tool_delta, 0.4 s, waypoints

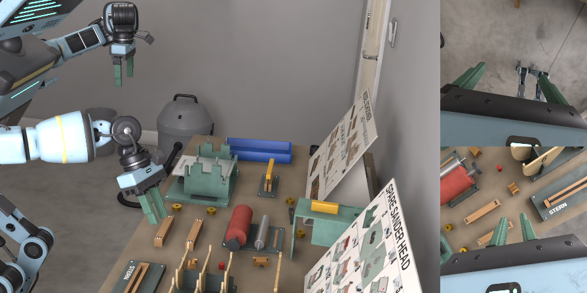R -113 656 1167, 39 90 -21, -47 0 -88, 27. L -294 540 1878, 0 100 0, -16 0 -99, 110. Base. Camera 752, 2 38 92, 100 -4 0

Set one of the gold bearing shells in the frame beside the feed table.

R537515587522518462500 L500500500
